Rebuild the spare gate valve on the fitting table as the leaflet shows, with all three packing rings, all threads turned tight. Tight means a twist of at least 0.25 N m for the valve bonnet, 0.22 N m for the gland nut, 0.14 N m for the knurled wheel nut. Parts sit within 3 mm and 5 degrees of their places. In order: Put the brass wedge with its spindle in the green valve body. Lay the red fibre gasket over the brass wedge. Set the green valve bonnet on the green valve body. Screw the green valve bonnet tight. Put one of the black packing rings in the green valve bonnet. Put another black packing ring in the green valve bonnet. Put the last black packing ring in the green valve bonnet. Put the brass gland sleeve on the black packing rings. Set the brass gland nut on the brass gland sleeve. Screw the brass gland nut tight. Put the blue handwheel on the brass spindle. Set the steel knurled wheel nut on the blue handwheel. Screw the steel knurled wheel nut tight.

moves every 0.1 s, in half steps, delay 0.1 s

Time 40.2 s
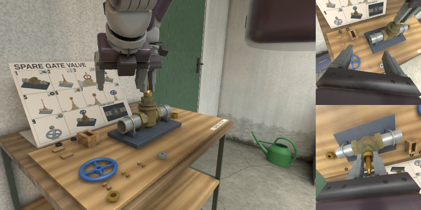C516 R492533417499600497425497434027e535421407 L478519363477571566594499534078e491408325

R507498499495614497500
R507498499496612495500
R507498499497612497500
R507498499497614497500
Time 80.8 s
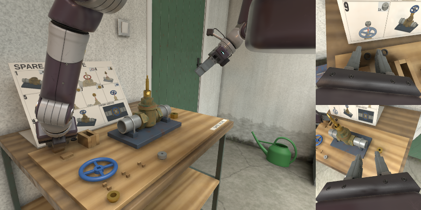C516 R541519441430571509512500599035e589410420 L421570387461566564585500553038e475470339

hold
hold
L503494500
L503478500500504500494
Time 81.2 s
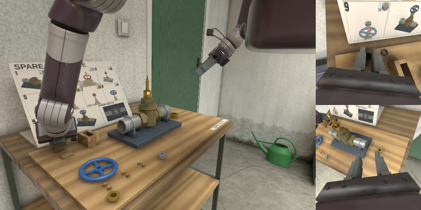C516 R541519441430571509512500599035e589410420 L421570387461566564585500553019e475470339

L507458502499508498500
L522438507499512498500
R503498500 L540426516497514500500
R503498500 L559420526497518500500
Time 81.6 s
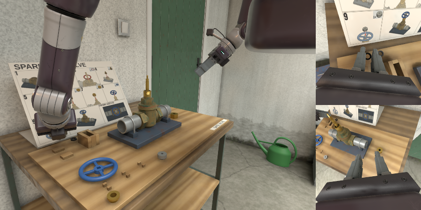C516 R541519441430571509512500599035e589410420 L423562388464567565587500548019e474462339

L571420534499520498500
L578422536500520497500
L581426536500522497500
L584426536500522500500
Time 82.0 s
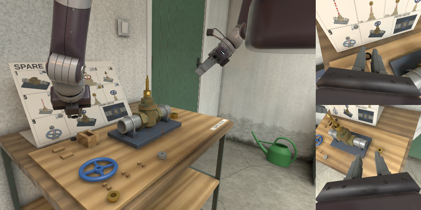C516 R541519441430571509512500599035e589410420 L436546394472568568593501537019e477443343

L584426536500522500500
L584426536502520499500
L585428535502520499500
L587430536502522499500
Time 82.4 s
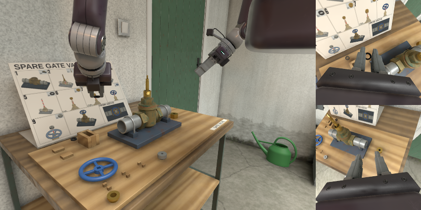C516 R541519441430571509512500599035e589410420 L453531401482568571597501524019e485427347

L588434538502522499500
L591438538502522499500
L594446538502520499500
L595460540503520497500
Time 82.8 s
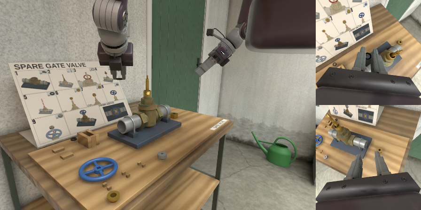C516 R541519441430571509512500599035e589410420 L471517409493568573600501510019e495413351

Re502500499 L591476538504518499500e536480530
L570494529503514500500
Re495498510 L547508518502510499500e512502514
L525510508502506499500
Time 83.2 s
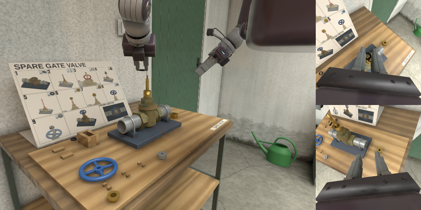C516 R541519441430571509512500599035e589410420 L488512417501567575600500498019e504408356

hold
hold
hold
hold
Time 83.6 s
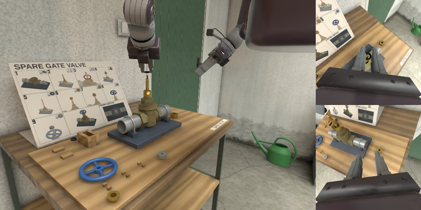C516 R541519441430571509512500599035e589410421 L491513418504566575600500495019e505410358

L502512499
L503528500497500500500
L502534499
L502532496500500500500
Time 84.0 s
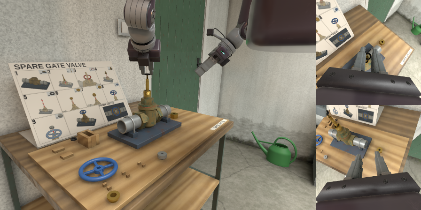C516 R541519441430571509512500599035e589410421 L492516418504567574600500495019e504412359

L502532496
L500536497
L502536499
L500532497
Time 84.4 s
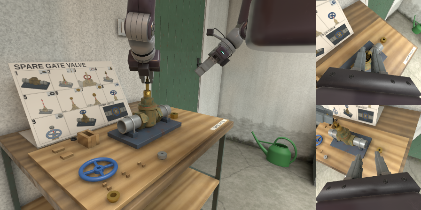C516 R541519441430571509512500599035e589410421 L492524418504567574600499495019e502419361

L500522497
L502512496500500500515
hold
hold
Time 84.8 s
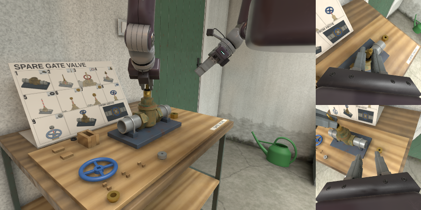C516 R541519441430571509512500599035e589410421 L492529418504567575600499495024e500423362

hold
hold
hold
L500484484
L497470466
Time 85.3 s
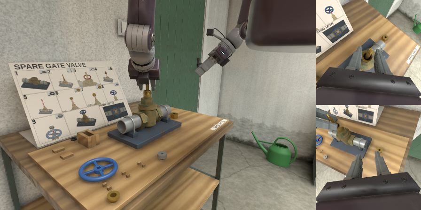C516 R541519441430571509512500599035e589410421 L492529418504567574600499495034e500423362

L484462448
L468464441497496500504
L444488453492486497500
L424516470486474493500
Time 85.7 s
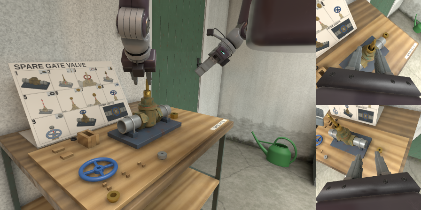C516 R541519441430571509512500599035e589410421 L487522407502568574600499497038e498416355

L415536481482468492500
L415540486482466492500
L415540486484466493500
L419542485486464496500
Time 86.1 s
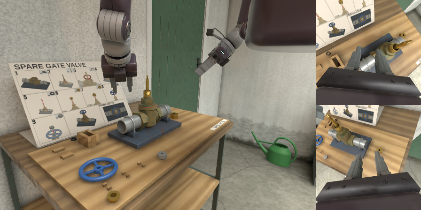C516 R541519441430571509512500599035e589410421 L470530404492576564598493520038e493419353

L419546485486464496500
L422548486486464496500
L423552487487462498500
L424554489489462499500
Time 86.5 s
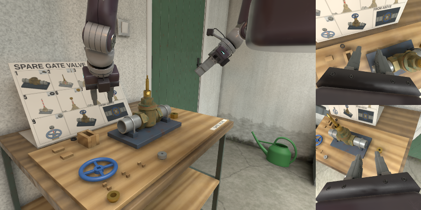C516 R541519441430571509512500599035e589410421 L453540401480582553590493544038e487427354

L426556487490462501500
L430556486490462501500
L436556487491464502500
L440552488493468504500
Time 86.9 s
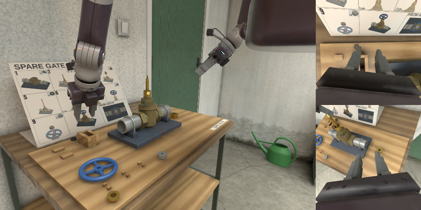C516 R541519441430571509512500599035e589410421 L438553398469586540575496567038e484440356

L455542491494474502500
L469526495497482503500
L483512496498490501500
hold
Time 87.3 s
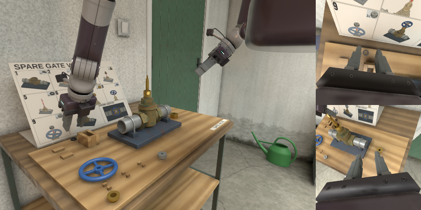C516 R541519441430571509512500599035e589410421 L430561396462587531563500578038e483452357

hold
L500498500
hold
hold
L498516501
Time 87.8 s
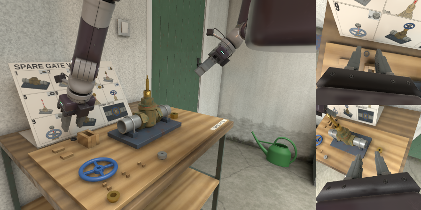C516 R541519441430571509512500599035e589410421 L429561396462587531562500578038e483453357

L497534503
L497542503
L494536502
L497522500
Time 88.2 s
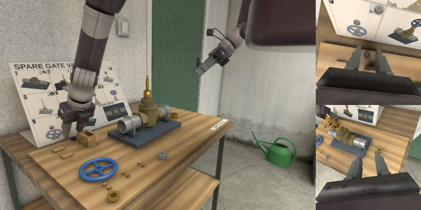C516 R541519441430571509512500599035e589410421 L428568397462587531562500578038e482459357

L499510498
L502502499
hold
hold
